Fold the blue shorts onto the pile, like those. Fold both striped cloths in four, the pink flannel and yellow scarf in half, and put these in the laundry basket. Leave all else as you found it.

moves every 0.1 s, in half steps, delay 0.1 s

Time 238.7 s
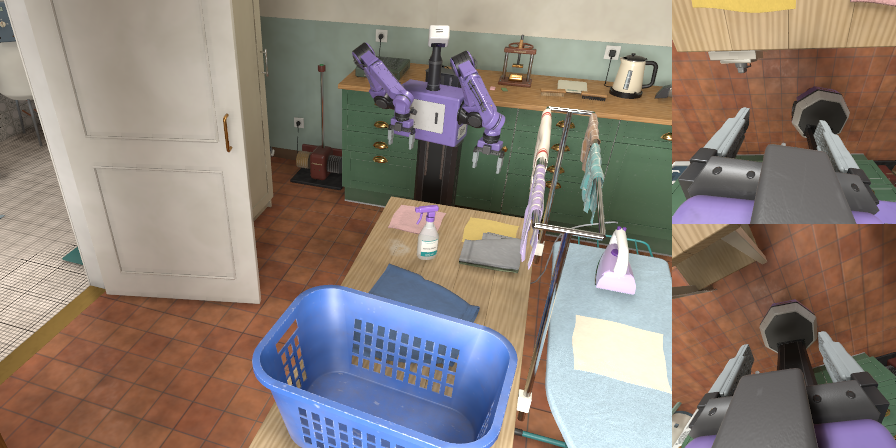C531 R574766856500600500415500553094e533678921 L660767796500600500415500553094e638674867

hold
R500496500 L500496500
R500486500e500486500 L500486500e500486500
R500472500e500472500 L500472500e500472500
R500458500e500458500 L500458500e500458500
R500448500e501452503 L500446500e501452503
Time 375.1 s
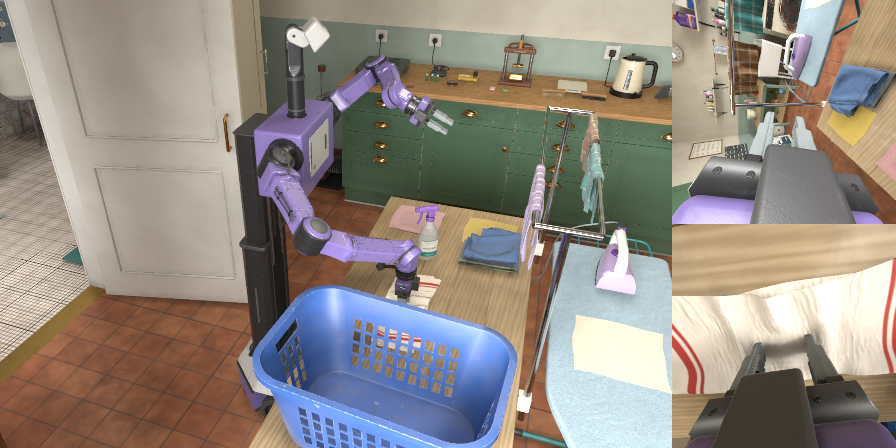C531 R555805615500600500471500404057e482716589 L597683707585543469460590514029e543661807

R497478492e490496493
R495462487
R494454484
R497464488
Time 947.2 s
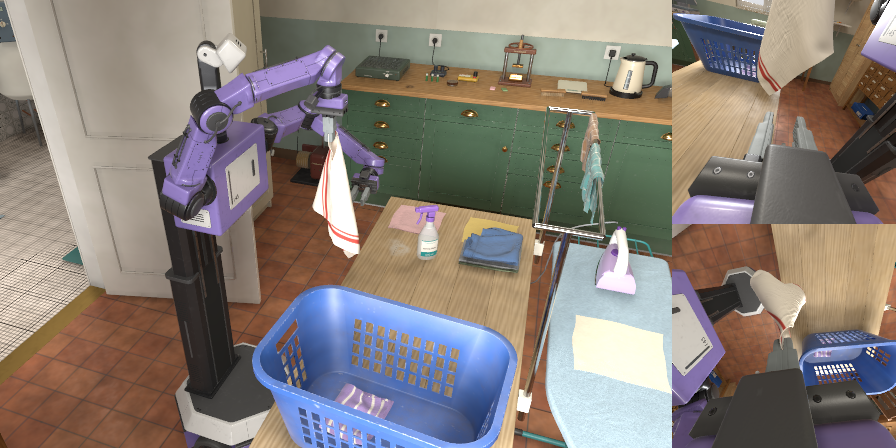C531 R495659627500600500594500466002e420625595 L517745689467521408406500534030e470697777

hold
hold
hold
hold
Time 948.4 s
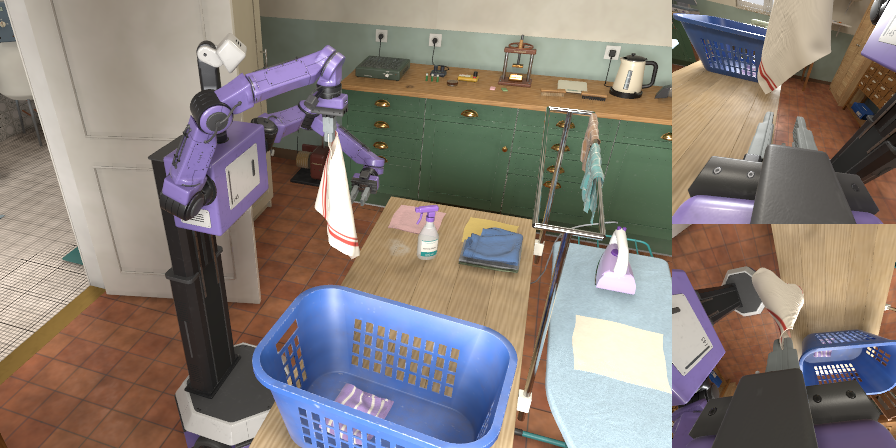C531 R495659627500600500594500466002e420625595 L517745689467521408406500534030e470697777

hold
hold
hold
hold
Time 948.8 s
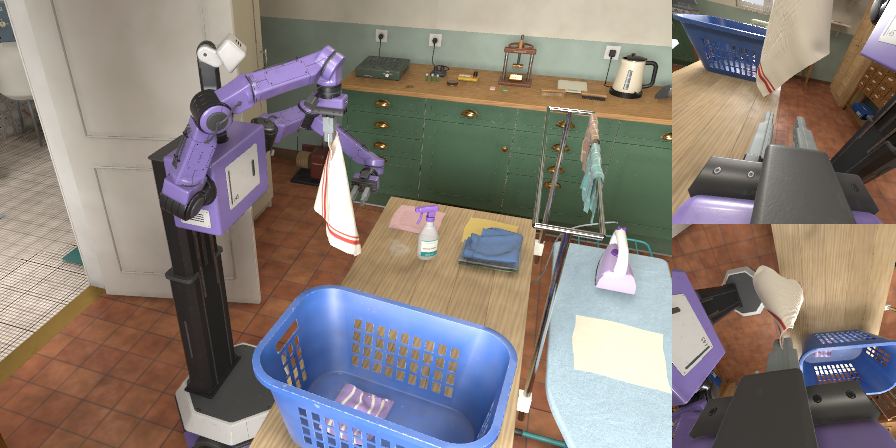C531 R495659627500600500594500466002e420625595 L517745689467521408406500534030e470697777

hold
hold
hold
hold
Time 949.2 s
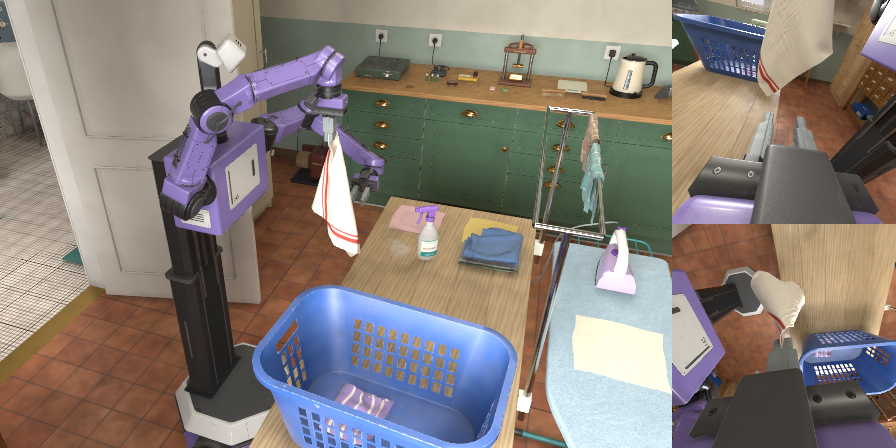C531 R495659627500600500594500466002e420625595 L517745689467521408406500534030e470697777

hold
hold
hold
hold
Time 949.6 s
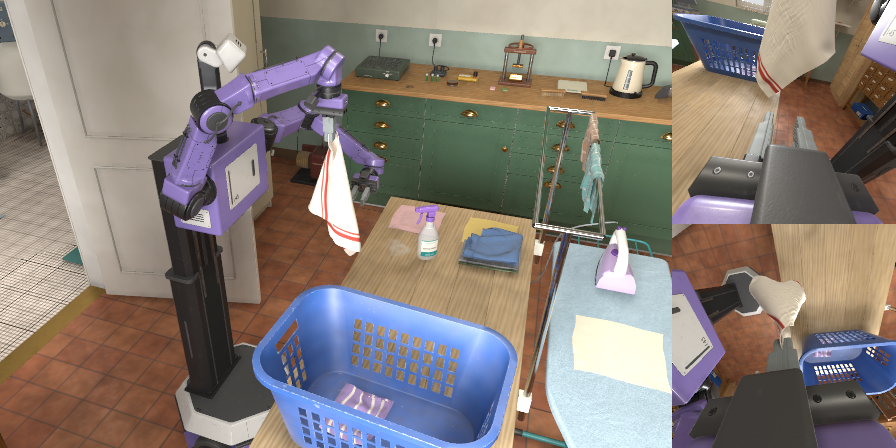C531 R495659627500600500594500466002e420625595 L517745689467521408406500534030e470697777

hold
hold
hold
hold
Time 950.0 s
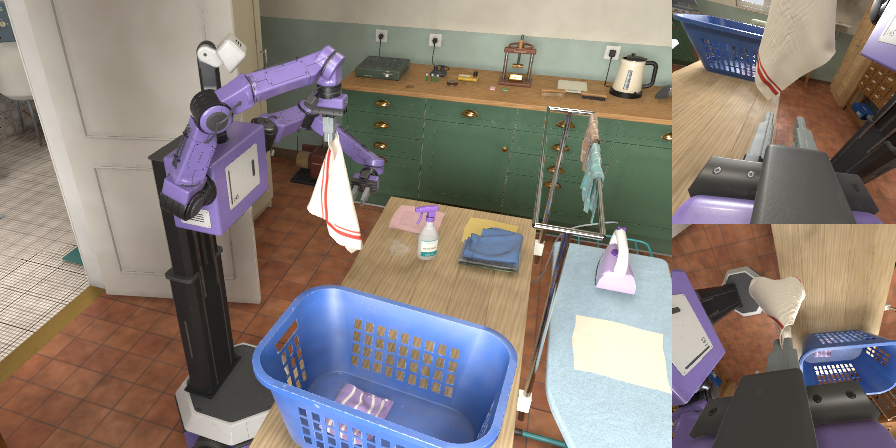C531 R495659627500600500594500466002e420625595 L517745689467521408406500534030e470697777

hold
hold
hold
hold
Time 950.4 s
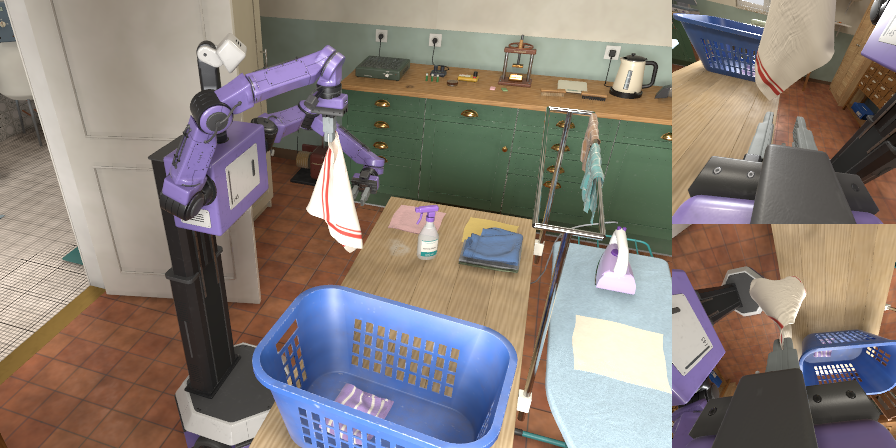C531 R495659627500600500594500466002e420625595 L517745689467521408406500534030e470697777

hold
hold
hold
hold
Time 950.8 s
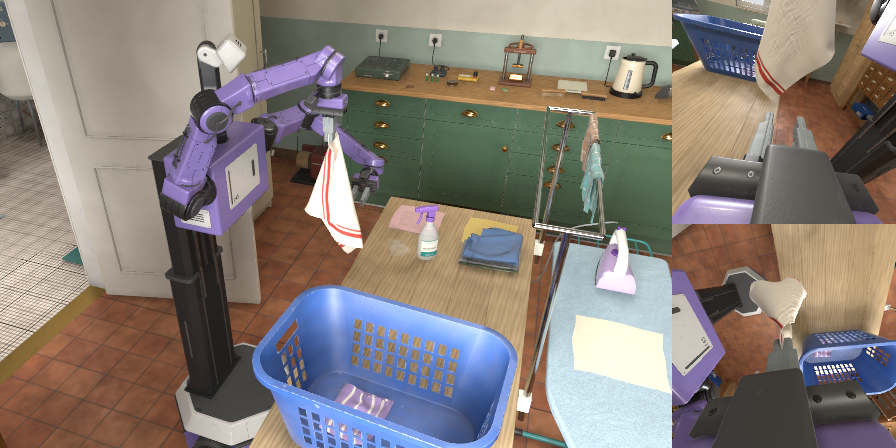C531 R495659627500600500594500466002e420625595 L517745689467521408406500534030e470697777

hold
hold
hold
hold
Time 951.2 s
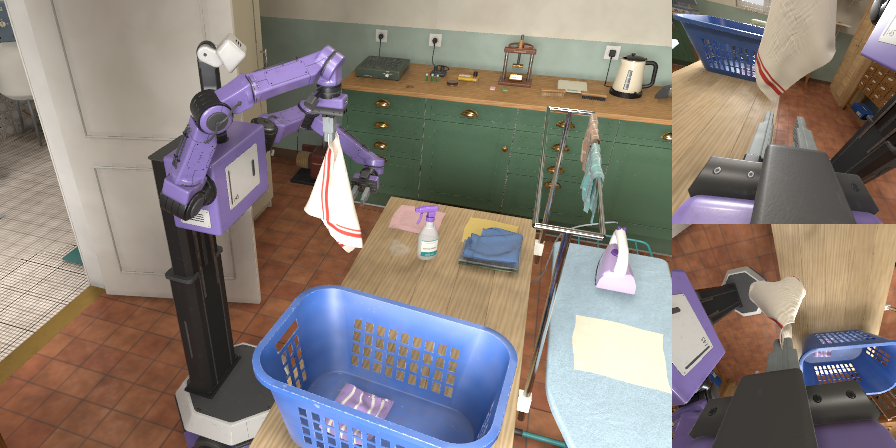C531 R495659627500600500594500466002e420625595 L517745689467521408406500534030e470697777

hold
hold
hold
hold
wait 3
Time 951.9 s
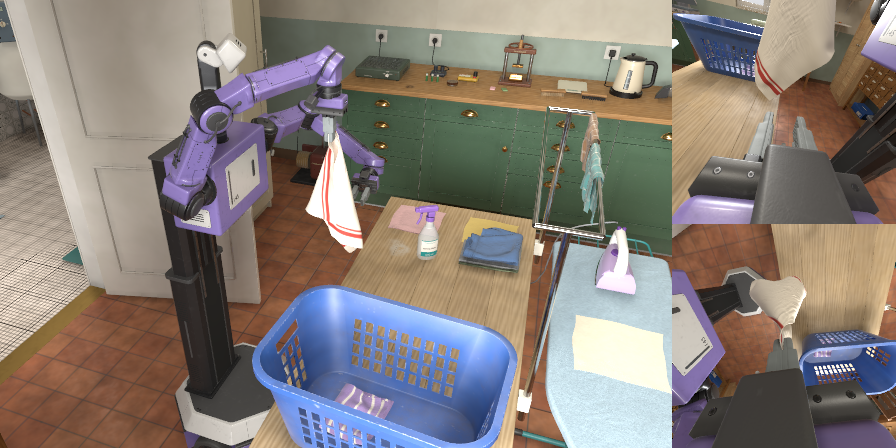C531 R495659627500600500594500466002e420625595 L517745689467521408406500534030e470697777

hold
hold
hold
hold
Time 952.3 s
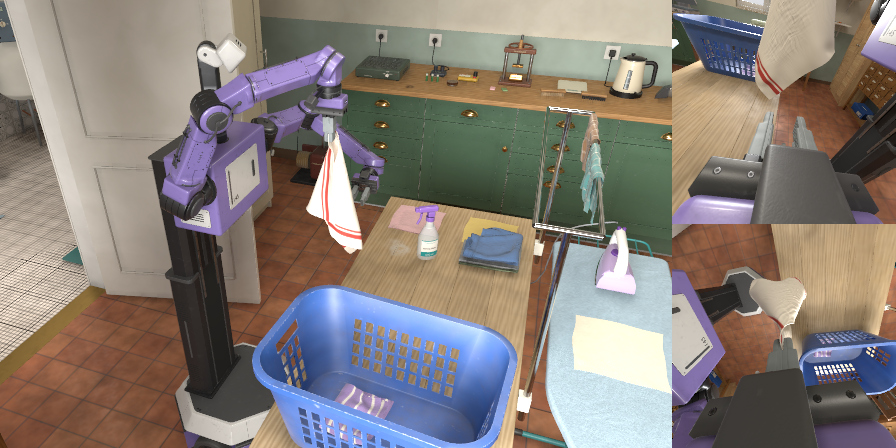C531 R495659627500600500594500466002e420625595 L517745689467521408406500534030e470697777

hold
hold
hold
hold
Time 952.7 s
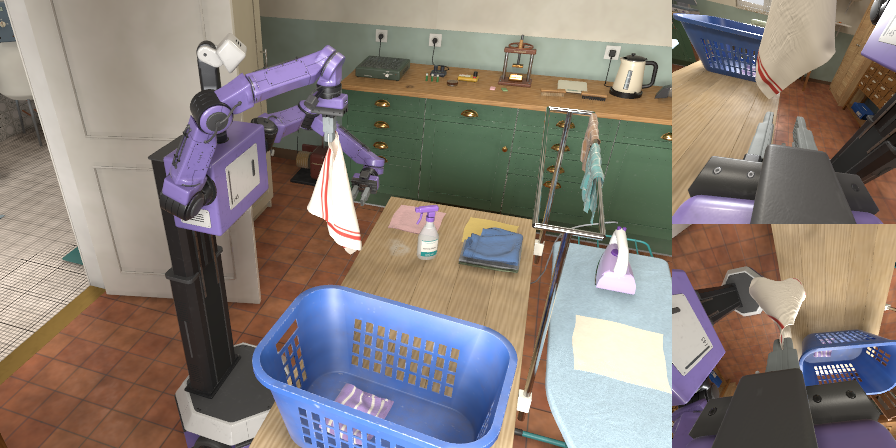C531 R495659627500600500594500466002e420625595 L517745689467521408406500534030e470697777

hold
hold
hold
hold
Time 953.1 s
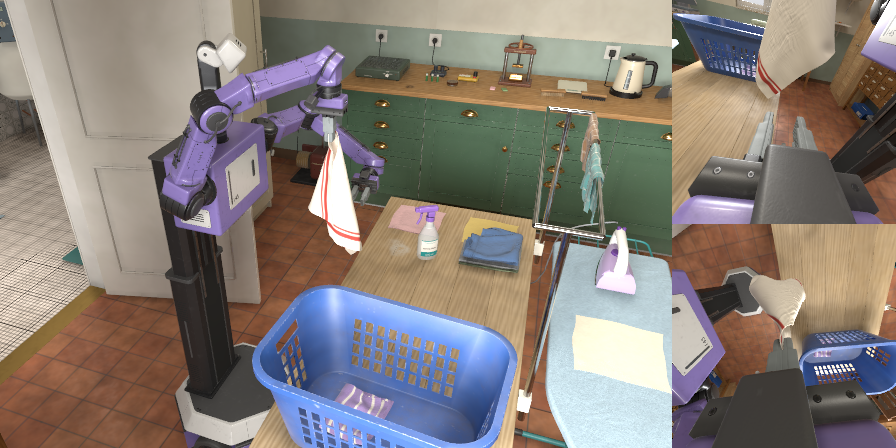C531 R495659627500600500594500466002e420625595 L517745689467521408406500534030e470697777

hold
hold
hold
hold
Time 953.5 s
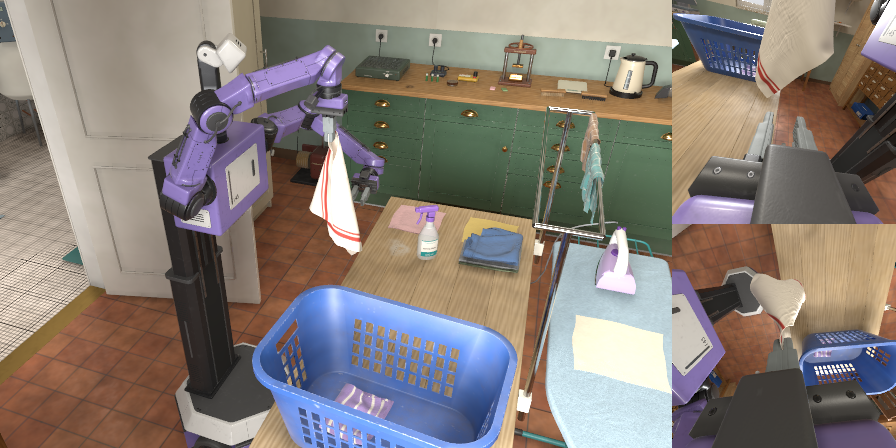C531 R495659627500600500594500466002e420625595 L517745689467521408406500534030e470697777

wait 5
R503498495493494501500 L498500499500498500500
R505496489486488502500 L497500497500496500500
R508496488479484503500 L495502496500494500500
R508496488477484503500 L494502495500492500500
R508498488477482503500 L494502493500492500500
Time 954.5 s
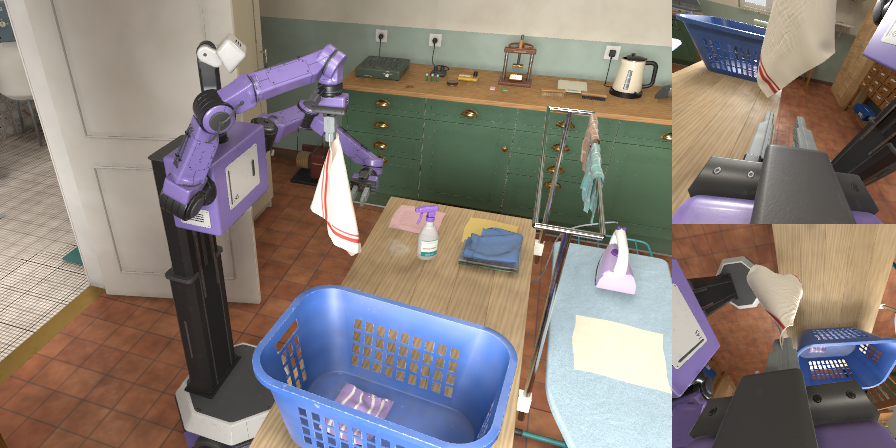C531 R496659626499600492596499472002e422626597 L517745688469521407405500532030e469696778

R509496486477482503500 L493500492501492498500
R509496486477482503500 L494500493501492498500
R509496484477482503500 L493502492502492501500
R509496484474480504500 L493502492502492501500
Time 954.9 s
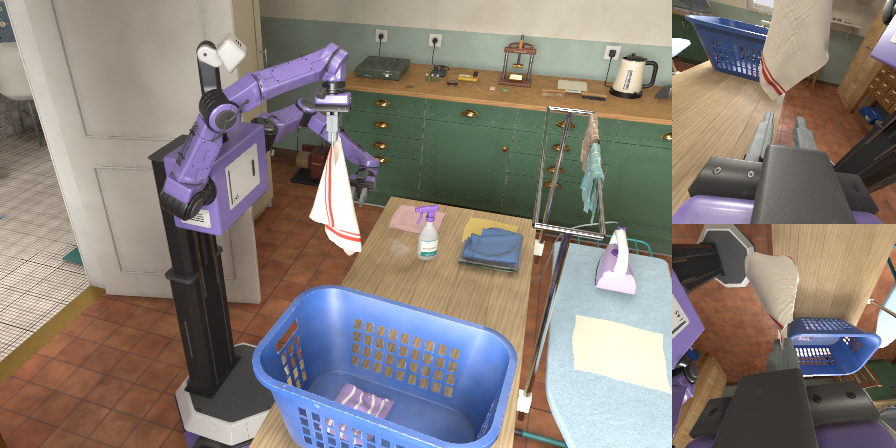C531 R498658623499597476599497485002e425627603 L515746687475521406403500526030e467695779

R510496487474480504500 L493502492500492500500
R510496487472480503500 L493500492500492500500
R509496486472480503500 L492502490500492500500
R509494484472478503500 L490502489501492498500
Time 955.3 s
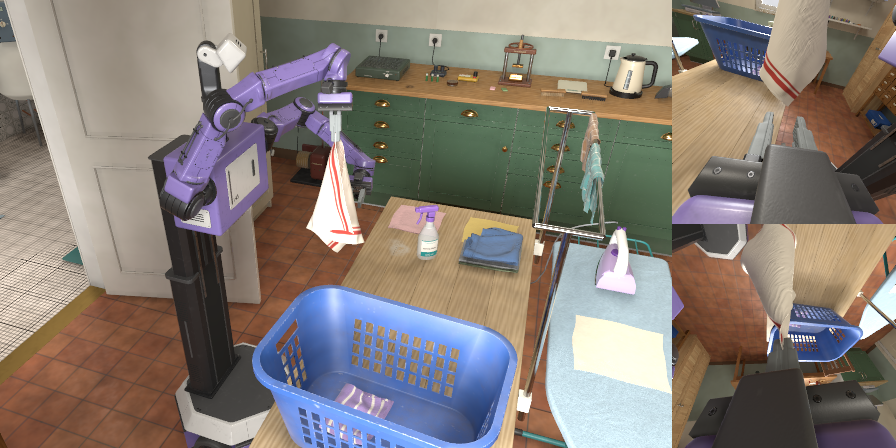C531 R500657621501591459600498498002e427628607 L514746685479522405402500521030e465694781

R509494484472478503500 L490502489503492499500
R510494487472478498500 L490502489502492501500
R510494487470480493500e495496491 L490502489502490501500
R510494487471480491500 L488502488500490500500
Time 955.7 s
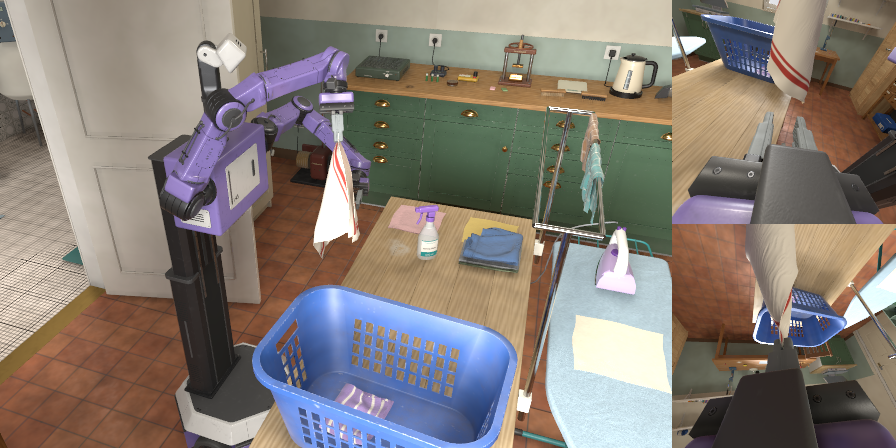C531 R502656618508583444599499512002e426628607 L512747683484523404401500516030e463694782

R509494486471480491500 L487500490501490498500
R509494486472480489500 L488500488500492500500
R508494488472480489500 L488500488500492500500
R509494489472480489500 L488502488500492500500
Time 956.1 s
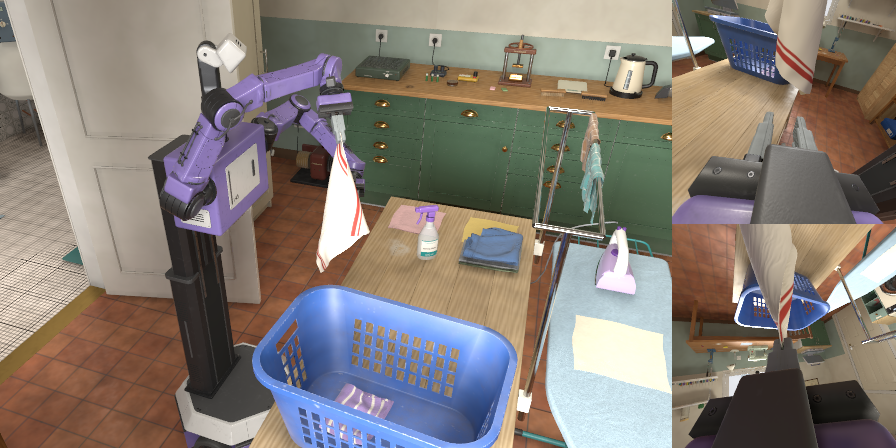C531 R503655616520570431597496525002e424627604 L510747681490523403400500510030e460693782

R509494489474482490500 L488502488500492500500
R509494491476482491500 L488502488502492501500
R507496490476484491500 L488502488502492501500
R507496490475484493500 L488502488500492500500
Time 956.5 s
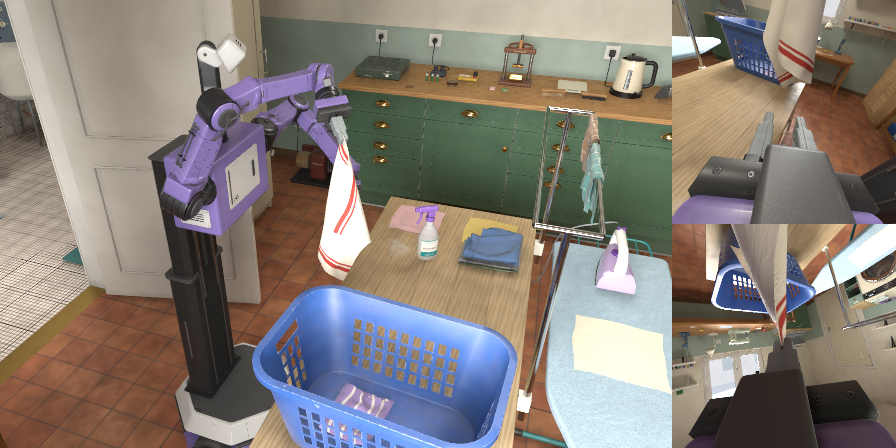C531 R505654614533556424593496537002e423626601 L508747679496523403400500504030e458692783

R507496490475484493500 L488502488501492498500
R508494493477484492500e500500476 L490500489500492500500
R508494493479484493500 L490500489502494501500
R506496492479486493500e500500485 L488500488500494500500e500492500
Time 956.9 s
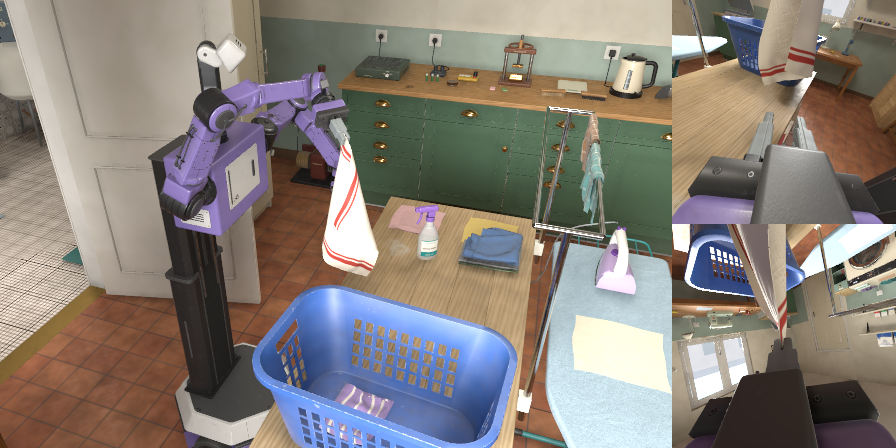C531 R507653612543541420588498547002e422626597 L506747676501524403400500499030e457691784

R506496492481486493500e497500483 L488502488500494500500
R504498495486490496500e500500487
R501498498
hold
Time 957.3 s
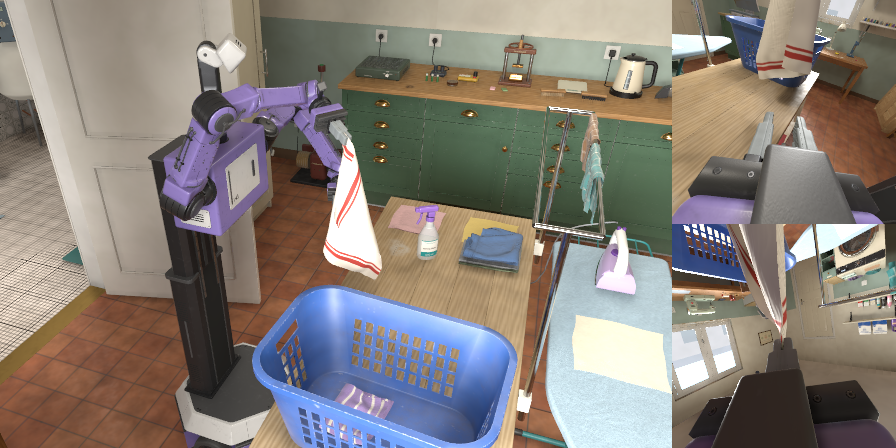C531 R508653611551531420585500553002e422626595 L504748675504524403400500496030e457690784

hold
hold
hold
hold
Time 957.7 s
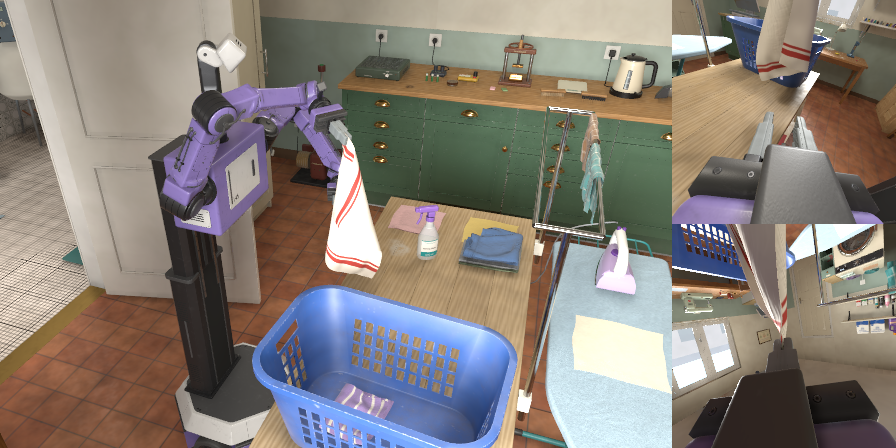C531 R508653611551531420585500553002e422626595 L504748675504524403400500496030e457690784

hold
hold
hold
hold
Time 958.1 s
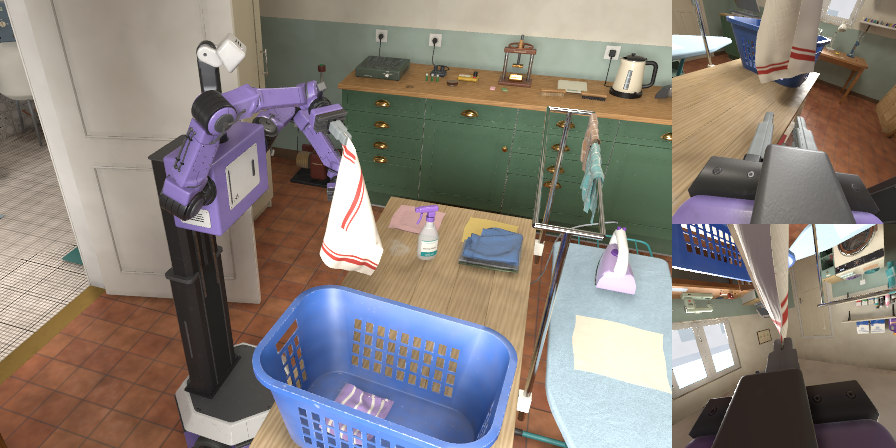C531 R508653611551531420585500553002e422626595 L504748675504524403400500496030e457690784

hold
hold
hold
hold
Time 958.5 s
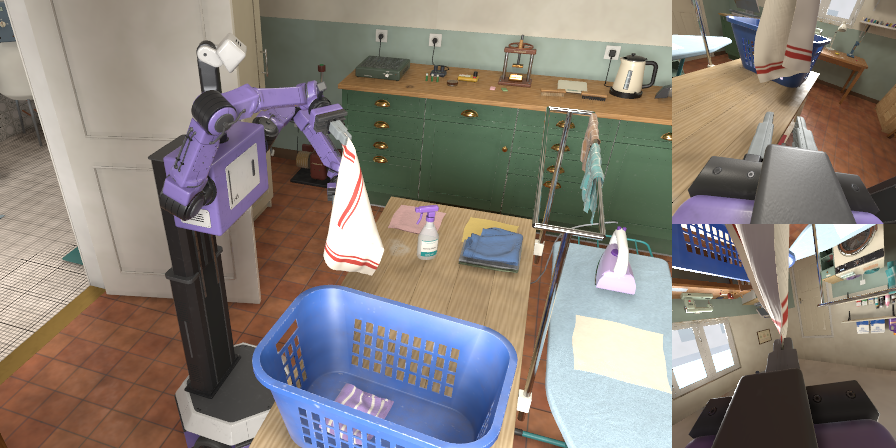C531 R508653611551531420585500553002e422626595 L504748675504524403400500496030e457690784

hold
hold
hold
hold
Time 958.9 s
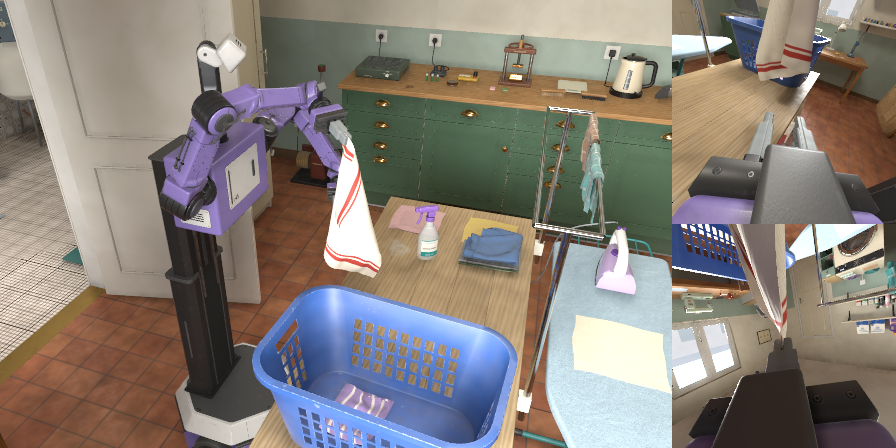C531 R508653611551531420585500553002e422626595 L504748675504524403400500496030e457690784

hold
hold
hold
hold
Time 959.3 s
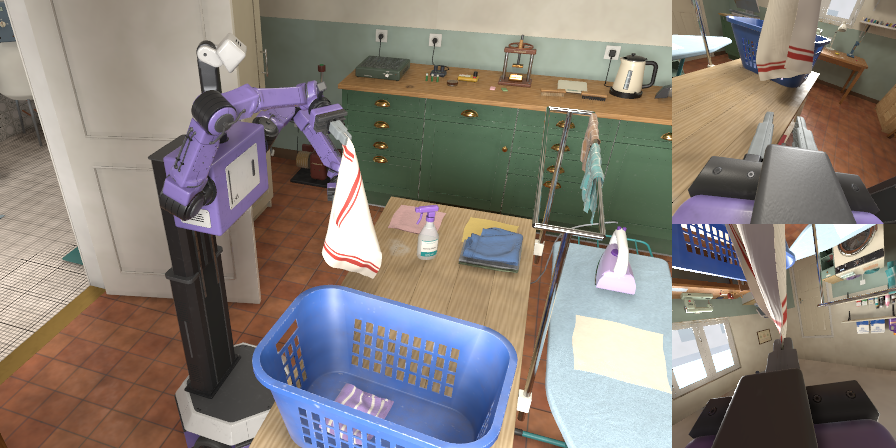C531 R508653611551531420585500553002e422626595 L504748675504524403400500496030e457690784

hold
hold
hold
hold
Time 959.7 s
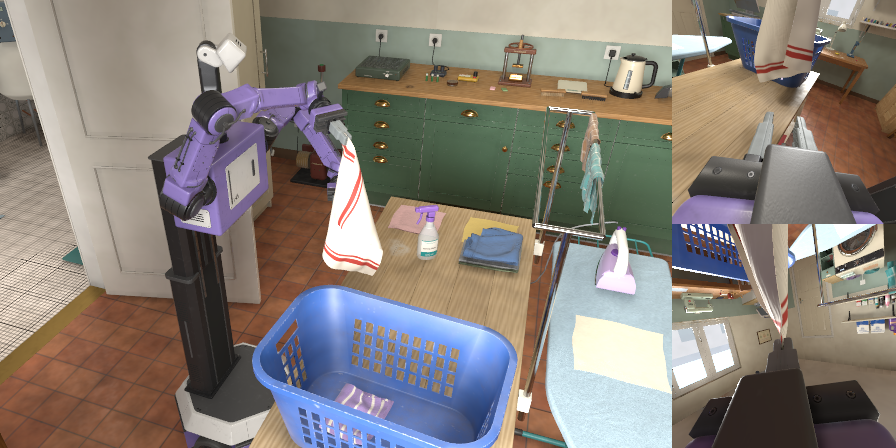C531 R508653611551531420585500553002e422626595 L504748675504524403400500496030e457690784

hold
hold
hold
hold
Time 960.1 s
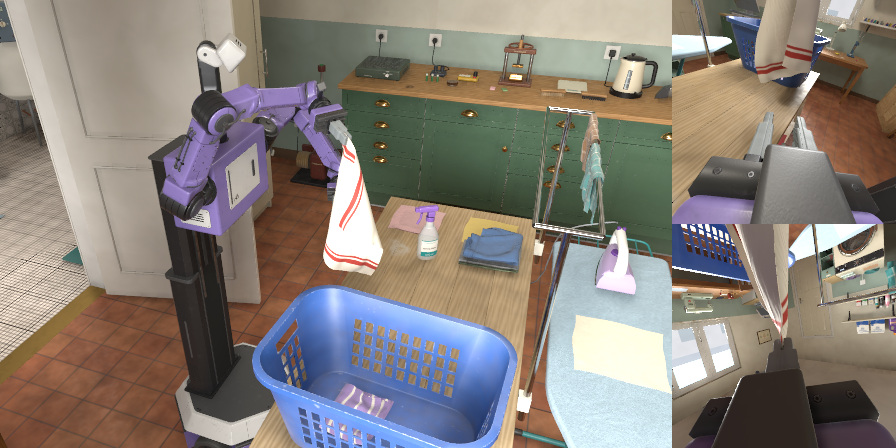C531 R508653611551531420585500553002e422626595 L504748675504524403400500496030e457690784

hold
hold
hold
hold
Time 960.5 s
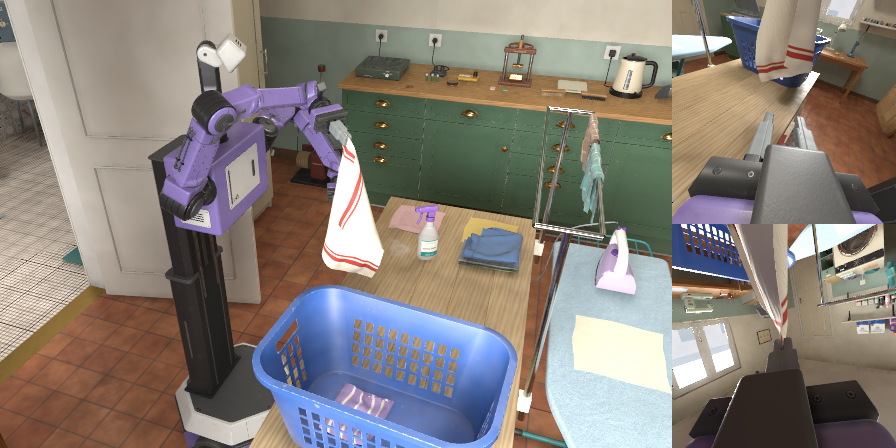C531 R508653611551531420585500553002e422626595 L504748675504524403400500496030e457690784

hold
hold
hold
hold
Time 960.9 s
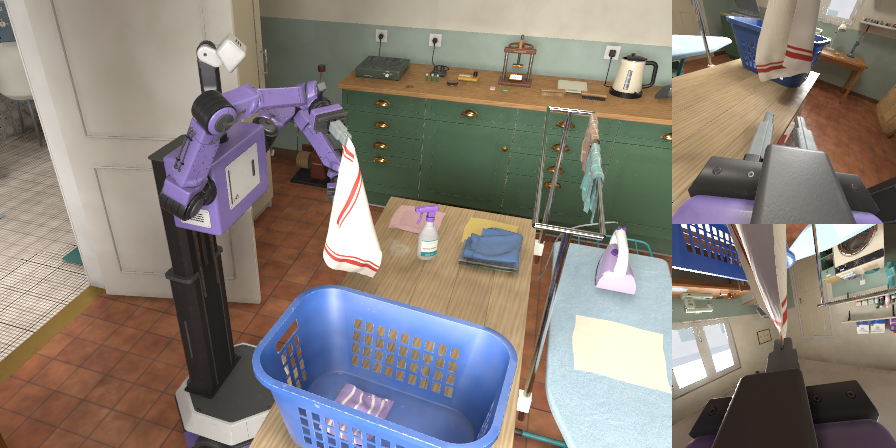C531 R508653611551531420585500553002e422626595 L504748675504524403400500496030e457690784

hold
hold
hold
hold
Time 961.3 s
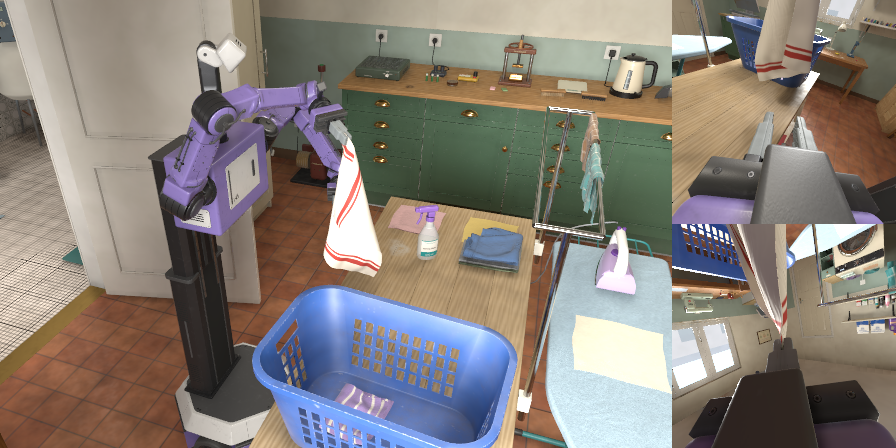C531 R508653611551531420585500553002e422626595 L504748675504524403400500496030e457690784

hold
hold
hold
hold
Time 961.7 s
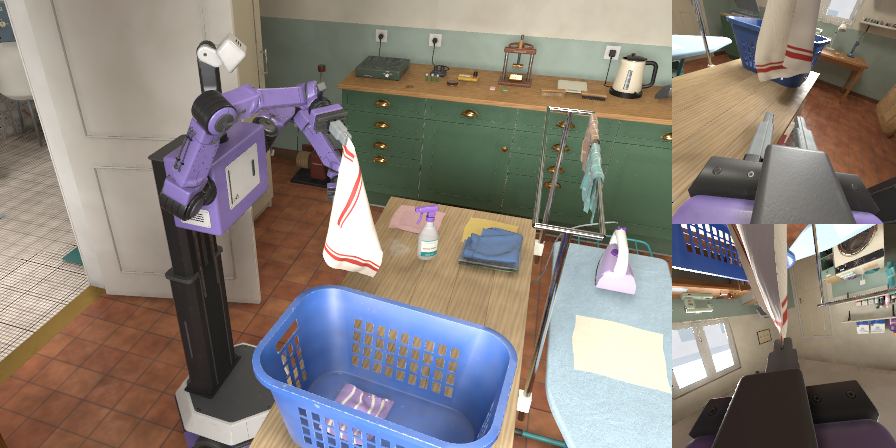C531 R508653611551531420585500553002e422626595 L504748675504524403400500496030e457690784

hold
hold
hold
hold
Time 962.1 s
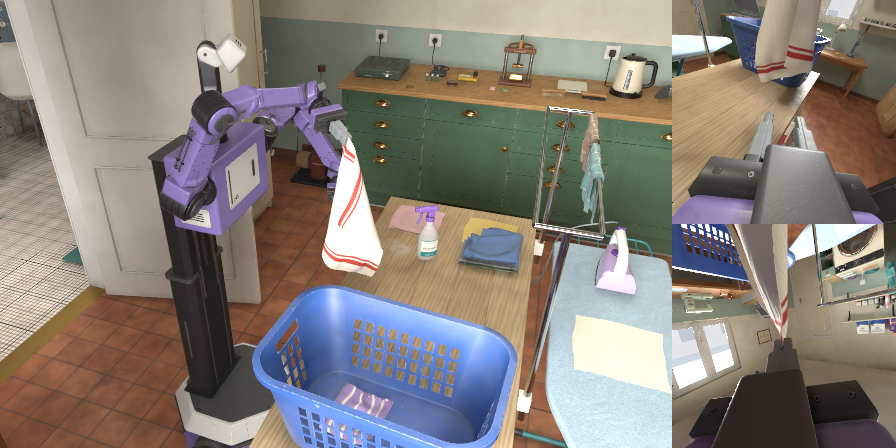C531 R508653611551531420585500553002e422626595 L504748675504524403400500496030e457690784

hold
hold
hold
R501500503498492499500 L501498494500502500500
R502500505498484499500 L502496490500504500500
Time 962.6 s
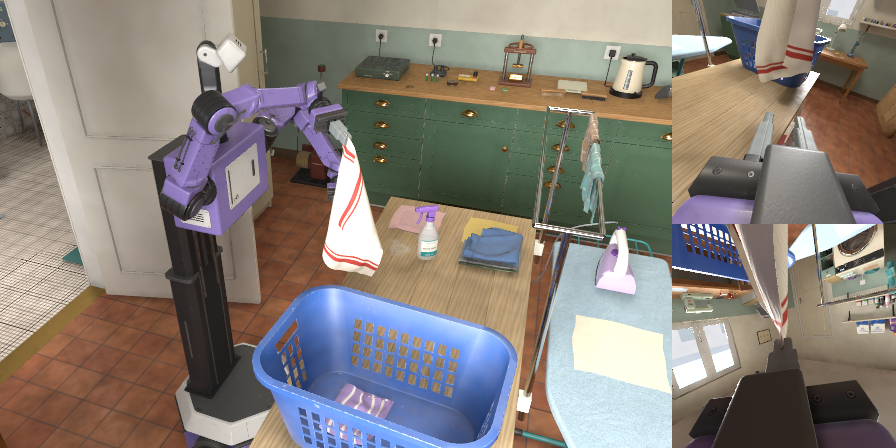C531 R508653611551531420585500553002e422626595 L504748675504524403400500496030e457690784

R502500505500480500500 L502496486500508500500
R502500505500478500500 L503496484500508500500
R501498507500478500500 L505498485500508500500
R502498510500476500500 L505498485500508500500
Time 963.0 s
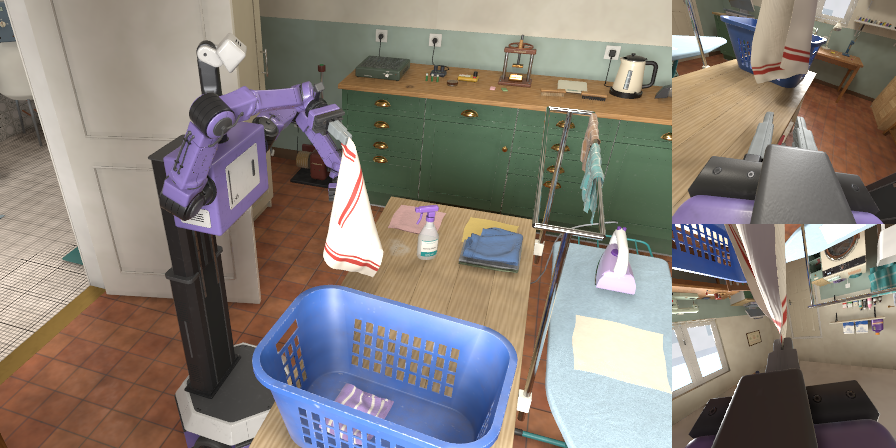C531 R508653612559531426578500562002e421626589 L504747673500524403400500500030e460692783

R502500510500474500500e503514451 L505496485500508500500
R502500510500474500500e505518447 L504496482501508498500
R502500510500472500500 L504496482501510498500
R503500508500472500500 L505496480500510500500
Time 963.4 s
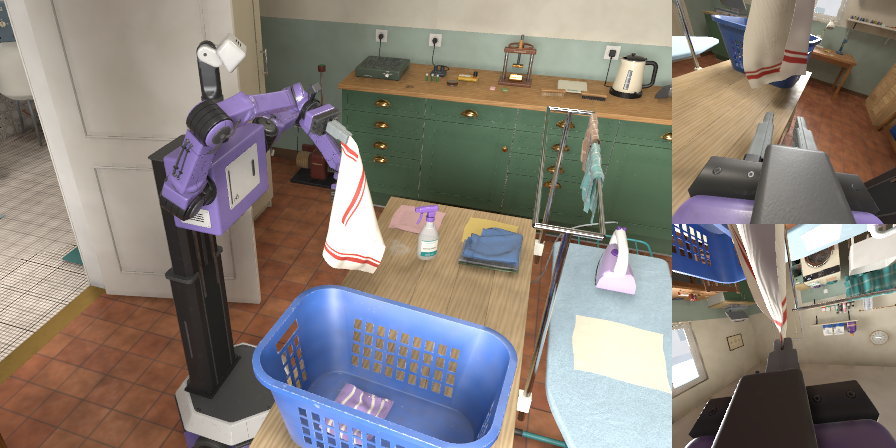C531 R509653614572531438566500576002e422629578 L506747669494524403400500506030e464694781

R504500511500472500500 L507496481500510500500
R503500512500470500500 L505496480500510500500
R503498512500470500500 L504496482500510500500
R501500512500470500500 L504496482500510500500
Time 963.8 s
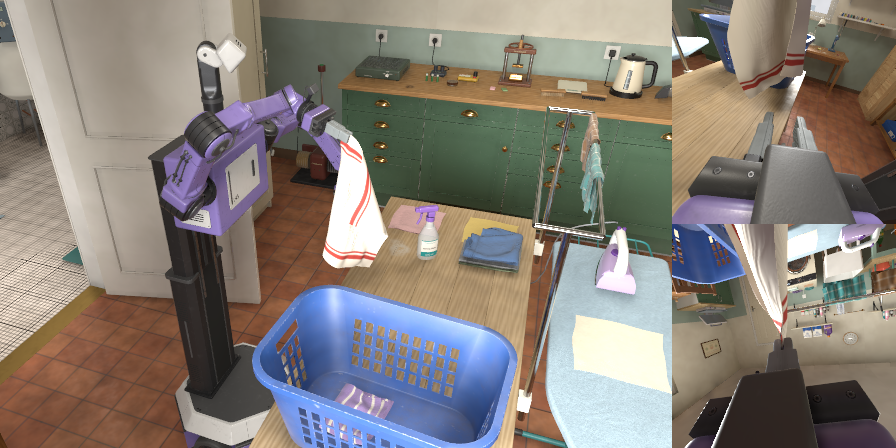C531 R509653616581531450553500585002e422632572 L506746666488524404401500512030e467696779

R502500510500470500500e504532449 L505496480500510500500
R501500512500470500500e504536449 L505496480500510500500
R502500510500470500500 L505496480500510500500
R501500512500470500500 L507496481500510500500
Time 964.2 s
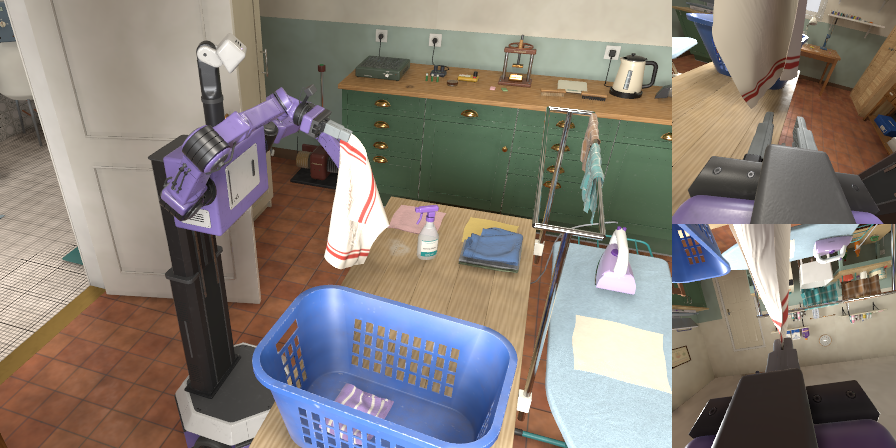C531 R509653618590531468533501594002e422639560 L507745662481524405402500520030e472699776

R499500511500472500500 L506496483500510500500
R499498511500472500500 L504496482500510500500
R499500511500474500500 L503496484500510500500
R499500511500476500500 L503496484500508500500
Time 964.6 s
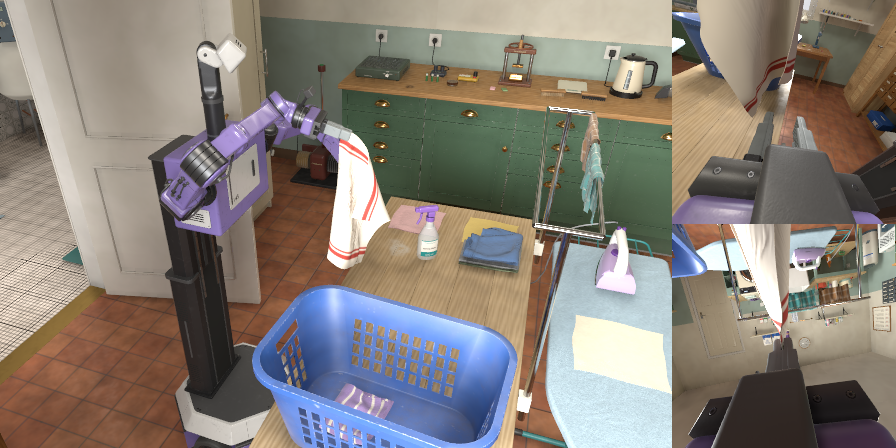C531 R510653621594531485515501599002e421645553 L508744659475524406403500526030e477701773

R499500511500476500500 L505498485500508500500
R499500511502476501500 L504498486500508500500
R500500509502478501500e500532471 L504498486500508500500
R500500509500480500500 L502496486500506500500
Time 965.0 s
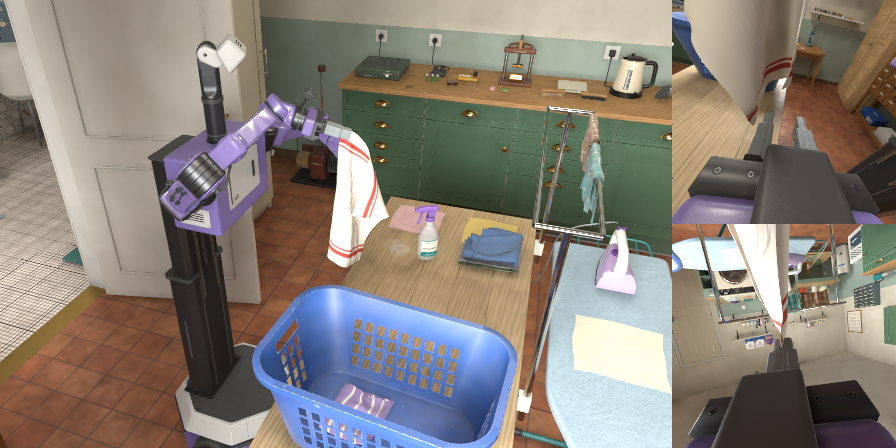C531 R510653623595531500500500600002e420649548 L509744656470524408405500531030e480702770

R500500504501486498500 L502498490500504500500
hold
hold
hold
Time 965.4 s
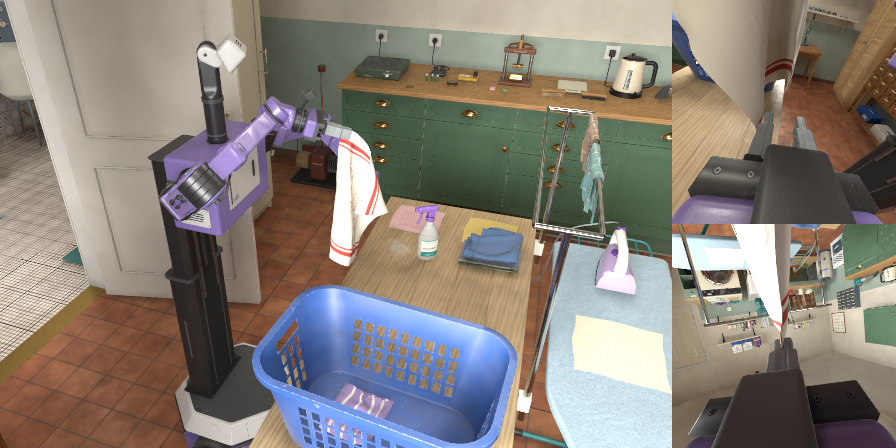C531 R510653623595531507493500600002e420652546 L510744654467524409406500534030e481702769

hold
hold
hold
hold
